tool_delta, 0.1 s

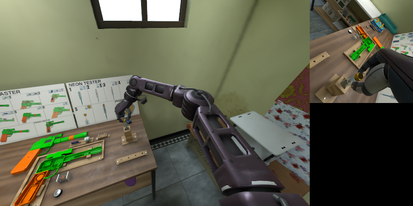R -153 388 369, 1 100 0, -89 1 -45, 10, tips 13 23 104, 13 56 106, 5 37 62, -8 34 55, -18 33 50. Base. Camera 560, 0 61 80, 100 0 0

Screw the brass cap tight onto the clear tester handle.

R500502499499499476501t499500500i500500500m500500500r500500500l500500499 B500500500
